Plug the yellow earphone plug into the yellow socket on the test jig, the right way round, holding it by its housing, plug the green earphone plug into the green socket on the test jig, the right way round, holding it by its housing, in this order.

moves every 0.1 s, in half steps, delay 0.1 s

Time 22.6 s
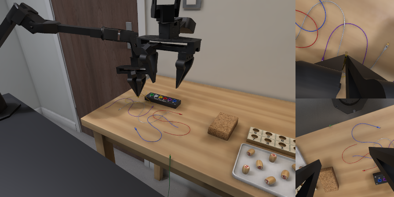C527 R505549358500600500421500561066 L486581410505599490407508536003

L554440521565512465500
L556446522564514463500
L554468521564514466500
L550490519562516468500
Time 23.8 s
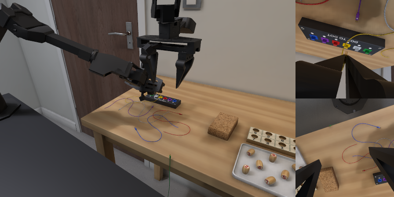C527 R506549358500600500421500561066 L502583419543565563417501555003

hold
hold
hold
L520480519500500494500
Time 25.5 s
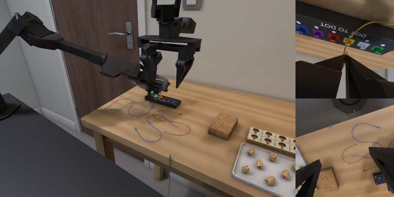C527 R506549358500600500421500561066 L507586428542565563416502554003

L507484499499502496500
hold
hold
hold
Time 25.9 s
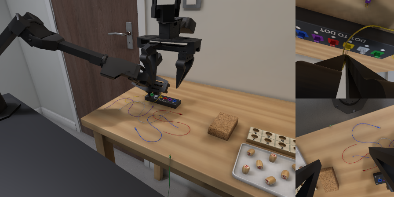C527 R506549358500600500421500561066 L507588428542566562416502555003

L506486500
L506492500
L506494500
hold
hold
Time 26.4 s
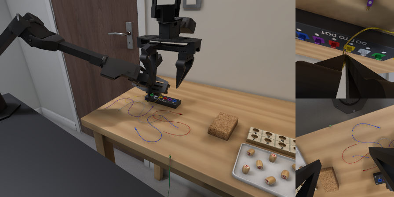C527 R506549358500600500421500561066 L508588427543566562417503555003

L507460502502500493500
L508438500502500490500
L510432502
hold
L510450499500500492500
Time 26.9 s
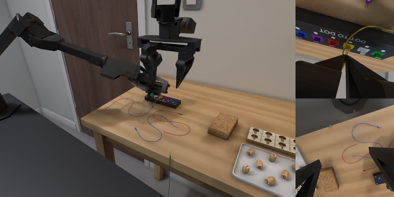C527 R506549358500600500421500561066 L508588428543566562416502555004

L509470498500500494500
L507478496502500496500
L507482496
L507484496
hold
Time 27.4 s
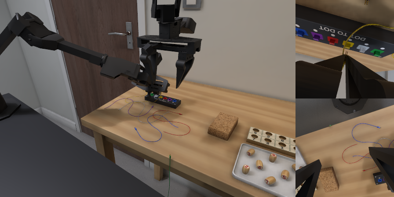C527 R506549358500600500421500561066 L507587428542566562416502554003

hold
hold
L510482493499502496500
hold
hold
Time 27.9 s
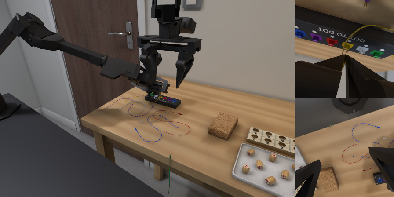C527 R506549358500600500421500561066 L507588428542566563416502554003

L510480496
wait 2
L507486496
L507492496500502497500
L507494496
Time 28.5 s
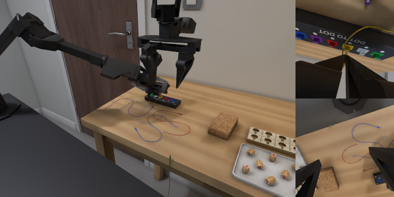C527 R506549358500600500421500561066 L507588428542566562416502554003

hold
hold
L506492497
L507492499502500496500
L508492500
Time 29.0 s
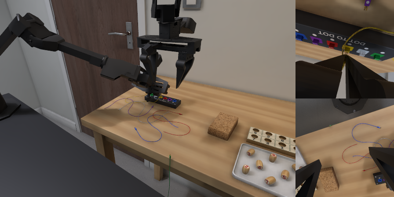C527 R506549358500600500421500561066 L507589428542566562416502555003

hold
hold
L504498499
L504504499499500499500
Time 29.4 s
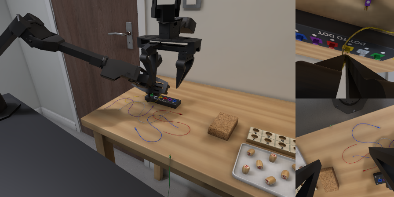C527 R506549358500600500421500561066 L507589428542565563416502555003

L501508499497500500500
L500514497
L497520497497500503500
L494526497
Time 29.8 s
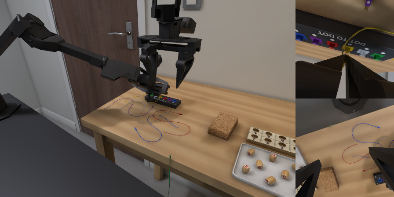C527 R506549358500600500421500561066 L508589428542565563416502555003

L492528497496500504500
L489530497
L489530497496498504500
hold
hold
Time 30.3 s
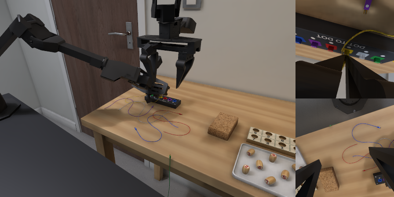C527 R506549358500600500421500561066 L507590428543565563416502555003

L494510497497500503500
L500492497499500499500
L507474499500500494500
L511456501502502490500
L513454499
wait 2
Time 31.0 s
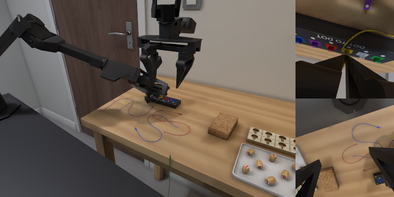C527 R506549358500600500421500561066 L507590428543565563417502555003

L513458499500502492511
L511462501
hold
L510464502
hold
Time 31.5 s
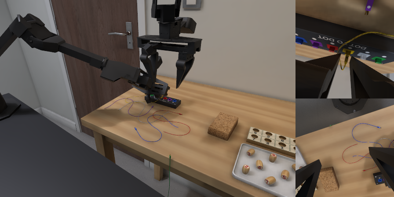C527 R506549358500600500421500561066 L508590428544565562417502556014

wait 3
R512470492510500502500 L503450492500500492500
R525468480 L500438479
R547468463 L494422454499504490500
R566472448 L494404425498508489503
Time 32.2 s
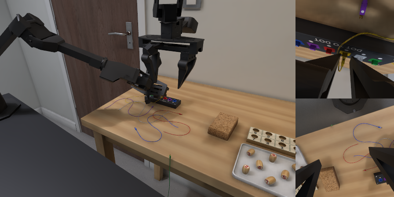C527 R507548356500600501421499561066 L506590427542565563417501555014

R585478433506502500500 L492402393498516491500
R594484425 L489410372496522496505
R597488422 L491420362494528497500
R594490428506500497500 L492428361493532498503
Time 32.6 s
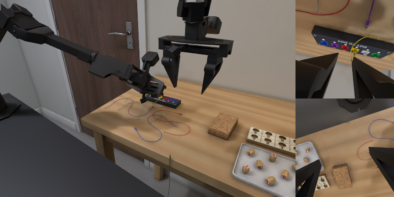C527 R520548346500600501421499561066 L504583412547567558421502561021

R581488437 L499430363492532497500
R563486448 L505434363492532497503
R546484461 L506450362492532500500
R532484473 L505466357493532501503
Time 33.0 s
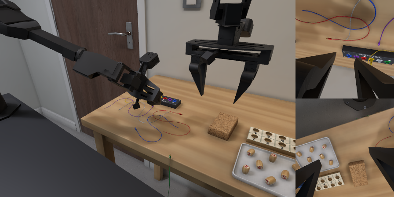C527 R532549337500600501421500561066 L503580394553570549431502572027

L508466355493532501500
L506470352493532501500
L506482352493532504500
L507488356493532504505
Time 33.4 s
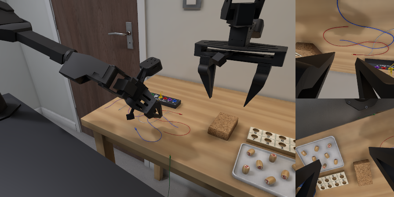C527 R535548334500600501421500561066 L503579370557574536446501584030

L509492365493530504500
L513494377493528501500
L513498396493524501500
L514502417494520500500
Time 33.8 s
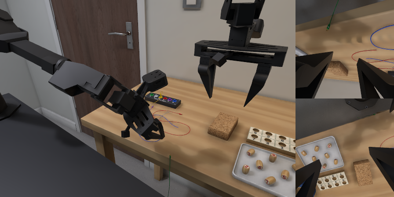C527 R535548334500600501421500561066 L503582350558578524461501592035

L510502442496516498500
L506500465497510497503
L507490480496506496500
hold
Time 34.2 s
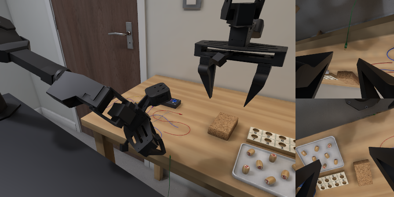C527 R535548334500600501421500561066 L503587342558579519468501595035

hold
L506478492499504496503
L506478492499502496503
L506478492499502496500
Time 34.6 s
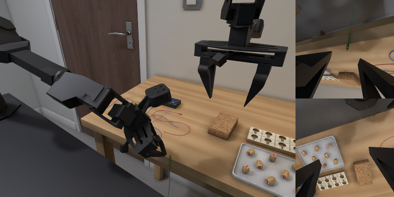C527 R535548334500600501421500561066 L504587342558579518468502595038

hold
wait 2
L518492502497506494491
L531506510497512494484
L536512516497514494500
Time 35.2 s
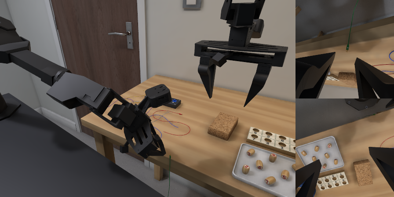C527 R535549334500600501421500561066 L504587342558579518469502595029

L534508523497510497500
L527494518
hold
hold
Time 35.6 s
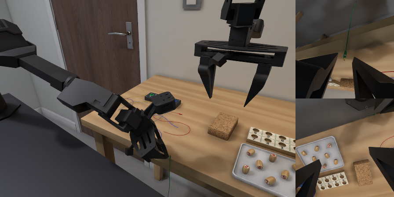C527 R535549334500600501421500561066 L507593344558580514475501597022

L514472495
L514474495
L522484494498502489500
L526492493498502486500
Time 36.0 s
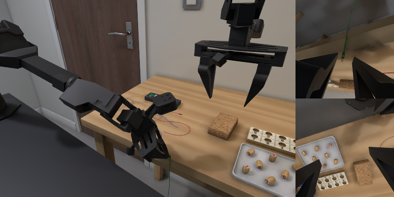C527 R535549334500600501421500561066 L507594345558580514476501597022

L524492494
hold
hold
hold
